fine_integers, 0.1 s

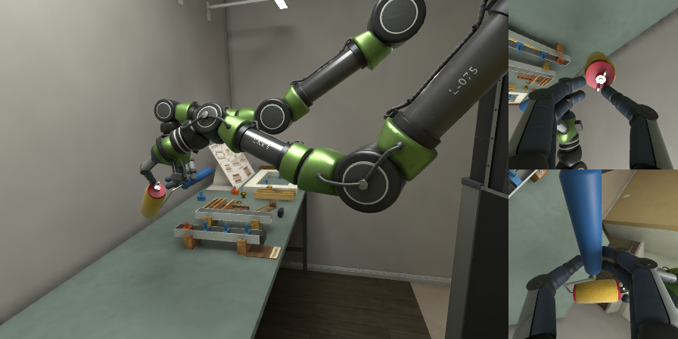R 650 -316 281, -38 61 -69, -44 54 72, 22, tips 0 -21 145, 12 18 146, -12 17 146. L 692 -195 315, 43 -54 -73, 89 40 23, 22, tips 0 20 146, 12 -19 147, -12 -19 146. Base. Camera 470 563 507, -3 -97 -23, -100 4 -4
65042,-31627,28052,8632,-25946,-11345,2161,0,-2121,14458,1152,1762,14560,-1152,1737,14602,69161,-19496,31497,13909,19564,-2643,2218,0,2050,14555,1152,-1895,14658,-1152,-1862,14648,0,0,0

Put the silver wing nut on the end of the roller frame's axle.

65034,-31590,28087,8649,-25952,-11371,680,0,971,12963,1151,-827,13282,-1151,-878,13299,68829,-19067,31988,13900,19566,-2651,2247,0,2038,14559,1151,-1973,14680,-1151,-1812,14643,4,-19,0
